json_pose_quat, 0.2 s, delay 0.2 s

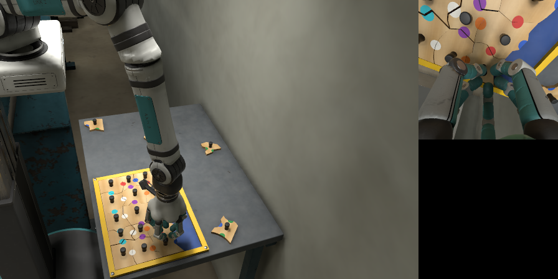R 379 -355 905, 0 0 -100, 91 -42 0, 21, tips 0 -18 145, 18 -6 145, 10 15 145, -11 15 145, -17 -5 145. Base. Camera 219 -977 1751, 31 73 -62, 94 -32 9
{"arm": {"position": [0.379, -0.355, 0.905], "rotation": [0.001, 0.842, 0.539, 0.000], "gripper": 0.021, "thumb": [0.000, -0.018, 0.145], "index": [0.018, -0.006, 0.145], "middle": [0.010, 0.015, 0.145], "ring": [-0.011, 0.015, 0.145], "little": [-0.017, -0.005, 0.145]}, "base": [0.000, 0.000, 0.000]}

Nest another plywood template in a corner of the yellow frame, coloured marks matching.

{"arm": {"position": [0.439, -0.271, 0.915], "rotation": [0.001, 0.794, 0.607, -0.001], "gripper": 0.026, "thumb": [0.000, -0.020, 0.146], "index": [0.020, -0.007, 0.146], "middle": [0.013, 0.017, 0.146], "ring": [-0.012, 0.017, 0.146], "little": [-0.021, -0.007, 0.147]}}
